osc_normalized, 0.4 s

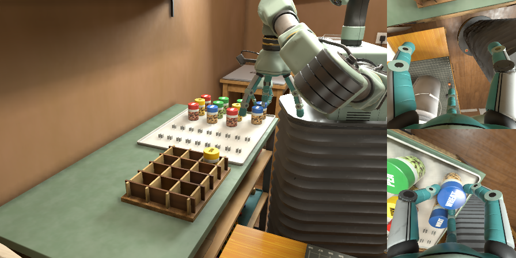R 207 -552 81, 1 0 -100, -88 48 0, 50, tips 0 -33 146, 29 17 146, -28 16 146. L 303 255 328, 0 0 -100, 0 -100 0, 142, tips 0 82 147, 71 -41 147, -71 -41 147. Base. Camera 444 1089 594, 7 -93 -37, -100 -7 0

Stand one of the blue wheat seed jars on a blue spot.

[-0.001, 0.000, 0.075, 0.000, 0.000, 0.000, 0.53, 0.000, 0.057, -0.040, -0.056, -0.040, -0.057, 0.065, -0.039, -0.062, 0.000, 0.000, 0.000, 0.000, 0.000, 0.000, -1.00, 0.000, 0.000, 0.000, 0.000, 0.000, 0.000, 0.000, 0.000, 0.000, 0.000, 0.000, 0.000]
